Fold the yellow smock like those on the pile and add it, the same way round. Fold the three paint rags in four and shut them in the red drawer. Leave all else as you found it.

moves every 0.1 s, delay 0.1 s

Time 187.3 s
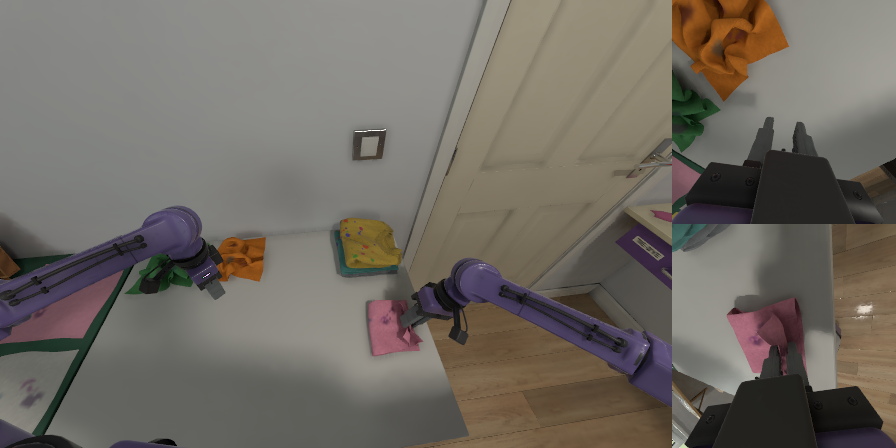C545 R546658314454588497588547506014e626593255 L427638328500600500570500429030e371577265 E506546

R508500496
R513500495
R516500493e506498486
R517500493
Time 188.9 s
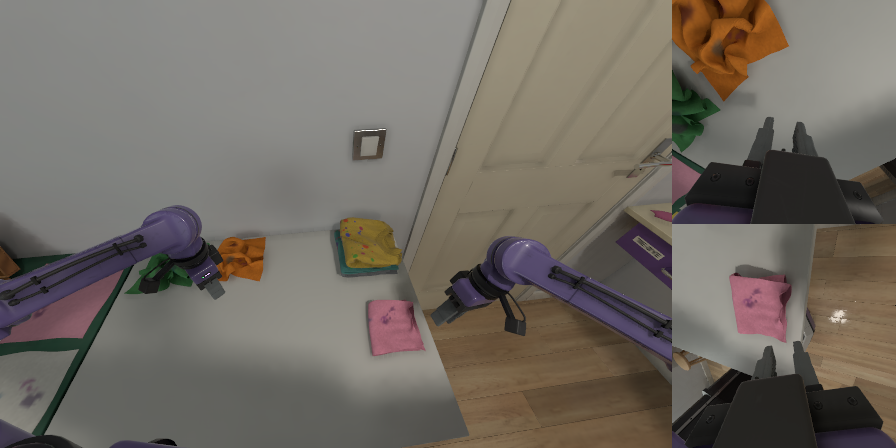C545 R561640309464593490586538534027e631584247 L427637328500600500570500429030e371577265 E506546

R507486497504479493500e497501508
R506488497504480493500
R505490497503481493500
R504492497503482494503
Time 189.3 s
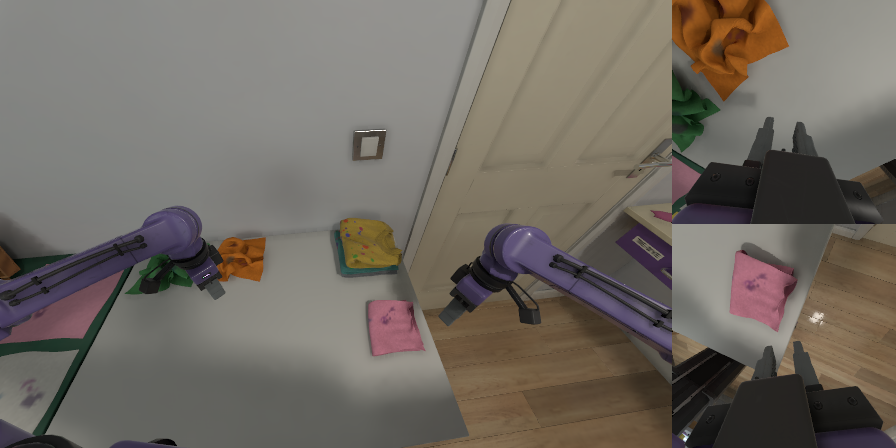C545 R564635308475596486577528557027e630584250 L427638328500600500570500429030e371577265 E506546

R504495497503483494500
R504496497503484495500
R503497497502485495500
R502499497502487496500
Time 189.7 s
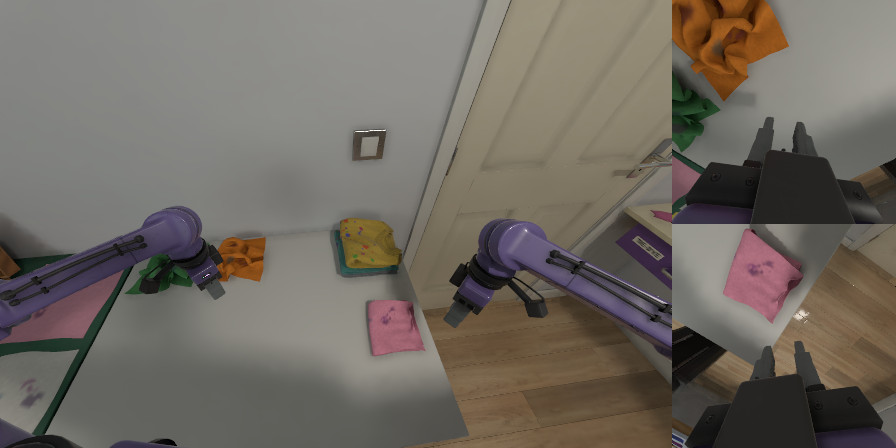C545 R565633307485598486564520574030e630583253 L427638328500600500570500429030e371577265 E506546

hold
hold
hold
R500500500500500500500 B500500501
B500500508
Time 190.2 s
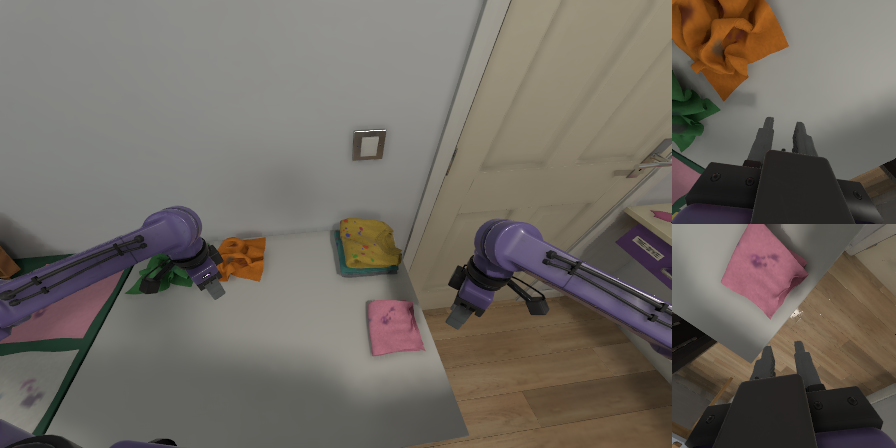C545 R566633307489598486558518580030e629583254 L427638328500600500570500429030e371577265 E506546

B500500522
B500500540
R498499500 L498500499 B500500554
B500500564
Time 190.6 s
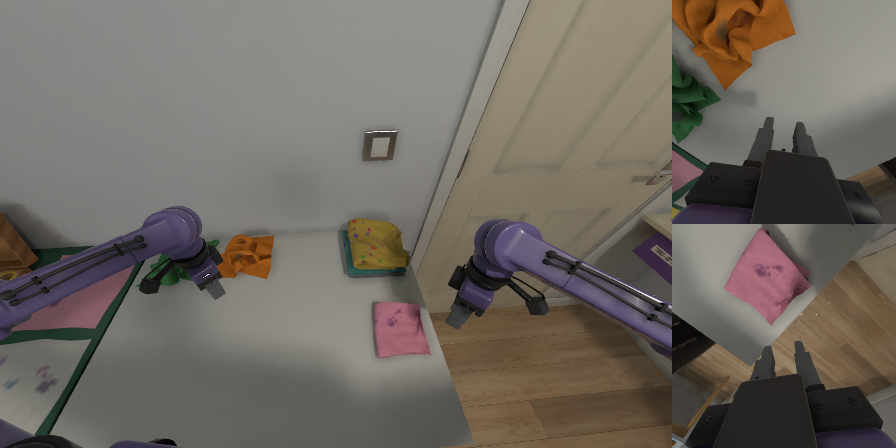C545 R565633307489598486558518580030e629583254 L427637328500600500570500429030e371577265 E506546

B500500570
R500500500 B500500573
L500500500 B500500571
B500500565
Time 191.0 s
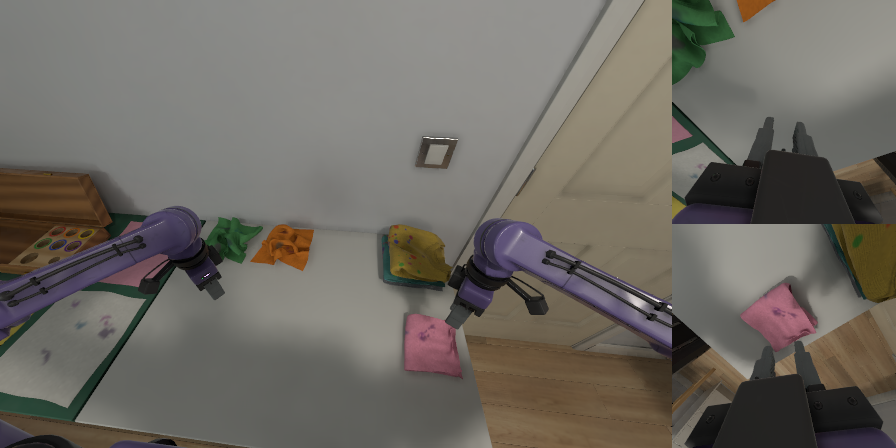C545 R566633307489598486558518580030e629583254 L427638328500600500570500429030e371577265 E506546

B500500555
B500500542
B500500526
L502500500 B500500511
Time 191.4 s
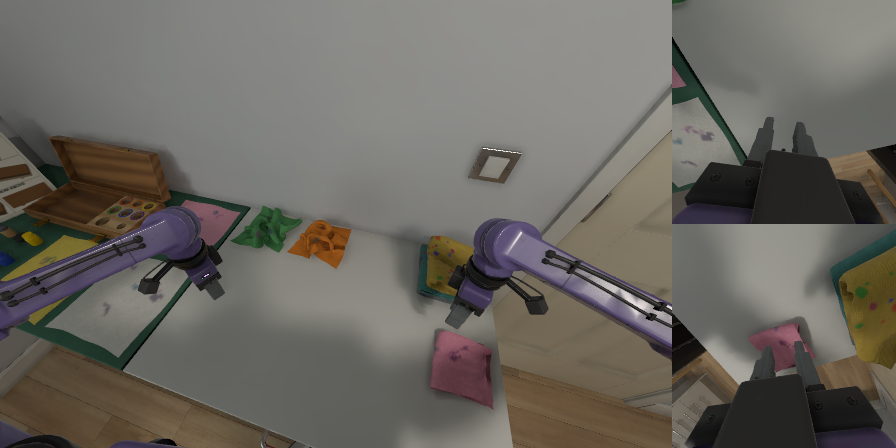C545 R566633307490598486558518580030e629583254 L427638328500600500570500429030e371577265 E506546

R502500499 L503500501500501501500
hold
hold
hold
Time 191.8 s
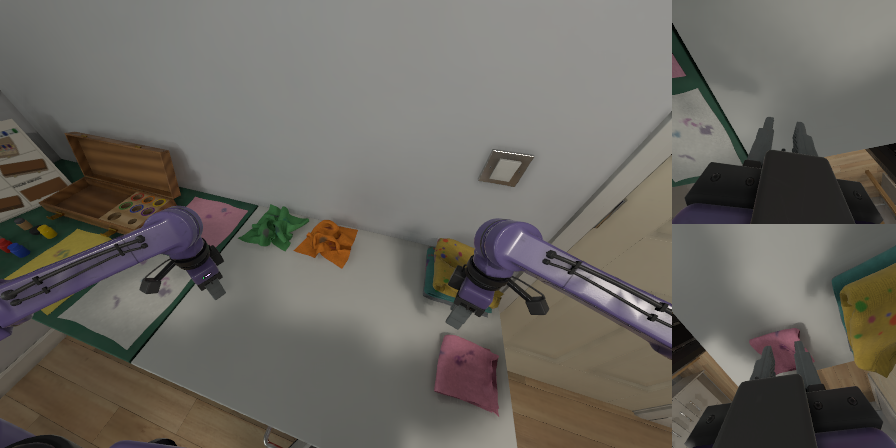C545 R566633307490598486558518580030e629583254 L427638328500600500569500428030e371577266 E506546

R497500501 L501500501500501500500
R487500507 L508500507500504500500
R474500514501500499500 L517500514500509500500
R464501520502500499500 L523501520500512500500
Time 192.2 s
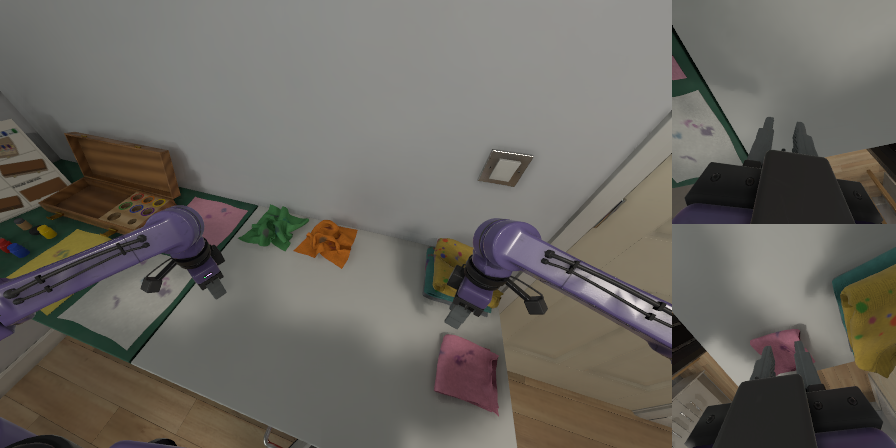C545 R564633308489598486558518580030e629583255 L428638329500600500568500427030e372578267 E506546

R459502524502500498500e476506540 L526501523500514500500
R457502525502500499500e471507541 L527501524501515500500
R455502526503500499500e466508541 L529501524501517500500
R455503527503500499500e465505538 L529502525501518500500
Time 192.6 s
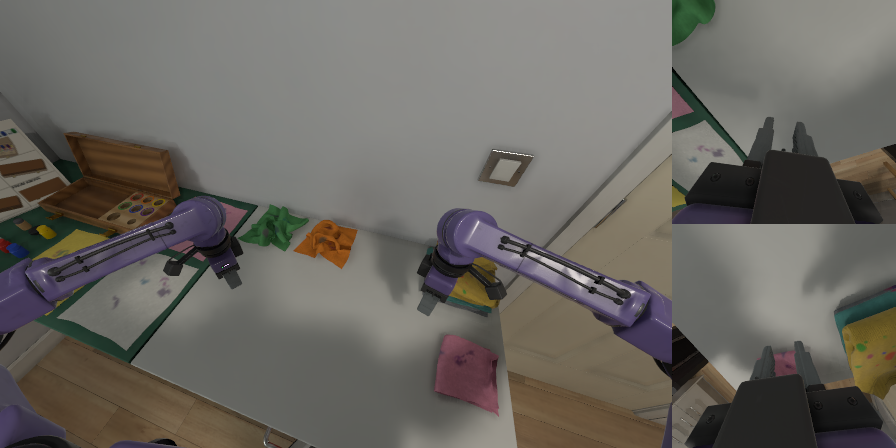C546 R550633316491599488558515580030e620585270 L437638336500600500555500416030e377579278 E506546

R455504529503500498500e461505537 L530503526501519500500
R456506530503500498500e459504534 L529504527501519500500
R457507531504500498500e458505530 L529504528501520499500
R459508531504500498500e458503526 L528504528501521499500
